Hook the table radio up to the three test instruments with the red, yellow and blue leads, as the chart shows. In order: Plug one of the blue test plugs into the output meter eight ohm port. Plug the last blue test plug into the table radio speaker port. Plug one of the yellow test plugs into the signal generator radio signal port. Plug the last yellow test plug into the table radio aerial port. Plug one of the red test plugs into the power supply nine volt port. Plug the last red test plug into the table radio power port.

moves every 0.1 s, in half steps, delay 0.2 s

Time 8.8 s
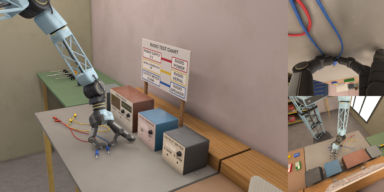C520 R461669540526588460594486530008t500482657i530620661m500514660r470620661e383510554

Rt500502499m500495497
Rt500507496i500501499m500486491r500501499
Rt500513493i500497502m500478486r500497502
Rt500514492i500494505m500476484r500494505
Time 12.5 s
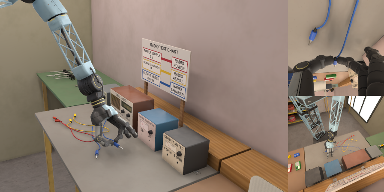C520 R474655523542588479567485572006t500483659i530595676m500512661r470595677e389493548

R551500429502444500500
R551500429502442500500
R551500431502442502500e570530462
R553502431500442502500e576534456
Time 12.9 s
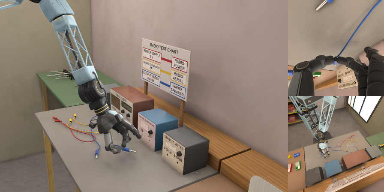C520 R484655509547588498533485593006t500483659i530595676m500512661r470594677e401495542

R555504429500444500500e578540452
R557504431502444500500e579542446
R555508433502444500500
R553510441502448500500
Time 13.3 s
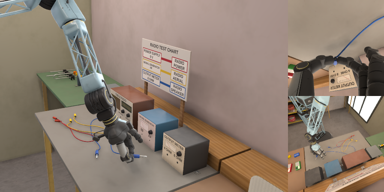C520 R494655496544588516492485599006t500483659i530595676m500512661r470594677e416502532

R554512451502454500500
R552512465502464500500
R551514481500472500500
R548514496500482500500
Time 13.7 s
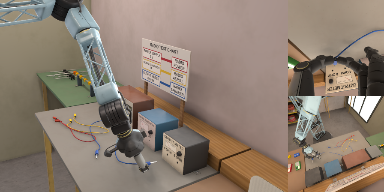C520 R505657485535588531458485590006t500483659i530595676m500512661r470594677e430511521

R544514508500490500500
R537512514t500514490i500499500m500479487
R529510517t500511493i500497501m500484491r500498501
R521506515t500508494m500488494
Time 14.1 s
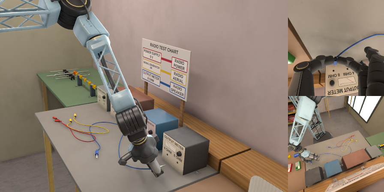C520 R514660484530589535448484584006t500483659i530595676m500512661r470594677e435516516

R514504509i500499500r500499500
R508502504i500501500
R504500502r500501499
hold
